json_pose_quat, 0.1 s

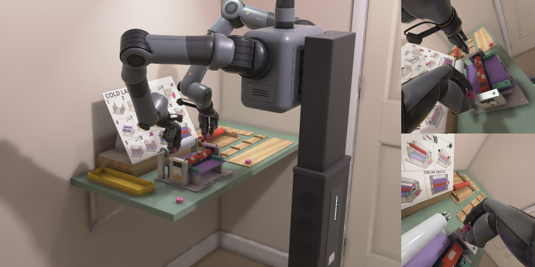R 443 -124 140, 0 0 -100, 25 -97 0, 16, tips 16 31 123, 25 62 124, 6 64 125, -14 43 56. L 442 89 141, 0 0 -100, -28 96 0, 16, tips 16 -29 123, 25 -63 125, 6 -61 124, -14 -42 57. Base. Camera -740 1518 799, 56 -77 -31, -80 -59 0
{"right": {"position": [0.443, -0.124, 0.140], "rotation": [0.000, 0.992, 0.125, 0.001], "gripper": 0.016, "thumb": [0.016, 0.031, 0.123], "index": [0.025, 0.062, 0.124], "middle": [0.006, 0.064, 0.125], "ring": [-0.014, 0.043, 0.056]}, "left": {"position": [0.442, 0.089, 0.141], "rotation": [0.001, 0.141, -0.990, 0.001], "gripper": 0.016, "thumb": [0.016, -0.029, 0.123], "index": [0.025, -0.063, 0.125], "middle": [0.006, -0.061, 0.124], "ring": [-0.014, -0.042, 0.057]}, "base": [0.000, 0.000, 0.000]}

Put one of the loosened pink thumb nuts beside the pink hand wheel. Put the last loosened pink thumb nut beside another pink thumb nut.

{"right": {"position": [0.428, -0.133, 0.142], "rotation": [0.000, 1.000, -0.028, 0.001], "gripper": 0.001, "thumb": [0.018, 0.052, 0.116], "index": [0.024, 0.053, 0.122], "middle": [0.006, 0.051, 0.119], "ring": [-0.013, 0.042, 0.056]}, "left": {"position": [0.426, 0.097, 0.148], "rotation": [0.001, 0.046, -0.999, 0.001], "gripper": 0.001, "thumb": [0.019, -0.047, 0.117], "index": [0.024, -0.051, 0.121], "middle": [0.006, -0.054, 0.121], "ring": [-0.013, -0.042, 0.057]}}
